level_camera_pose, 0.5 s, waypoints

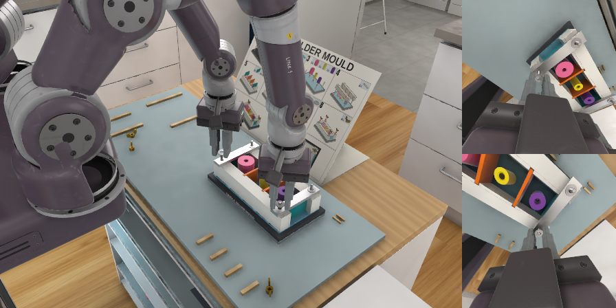R 99 583 610, 0 100 0, 99 0 -14, 17. L -24 572 768, 0 100 1, 96 0 -27, 16. Base. Camera 687, 0 61 80, 100 0 0
R525646402500600500599500486017 L494643442500600501596500473016 B500500500

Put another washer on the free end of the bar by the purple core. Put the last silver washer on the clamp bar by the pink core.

R525646402500600500599500486009 L494644442500600501596500473010
